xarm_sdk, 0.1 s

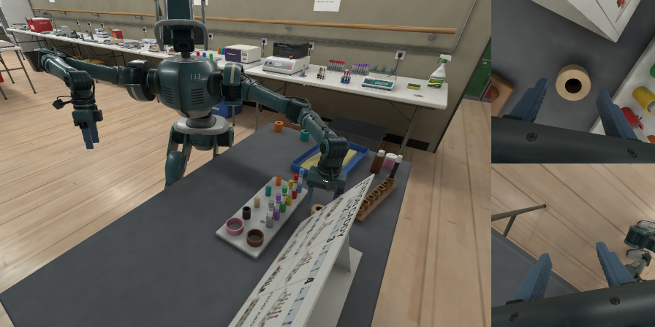R 427 -243 913, 18 0 -98, -92 -35 -17, 60. L 512 563 787, 1 0 -100, -31 -95 0, 66. Base. Camera 1140 371 1333, -83 -8 -55, -10 99 1
right.set_servo_cartesian([427.5, -243.1, 913.3, -170.4, -3.3, -69.8])
right.set_gripper_position(465)
left.set_servo_cartesian([512.3, 563.0, 786.8, -179.9, -0.4, -18.3])
left.set_gripper_position(507)
base.move(0.0, 0.0, 0.0)

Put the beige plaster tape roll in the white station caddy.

left.set_servo_cartesian([512.3, 563.2, 779.4, -179.9, -0.5, -18.3])
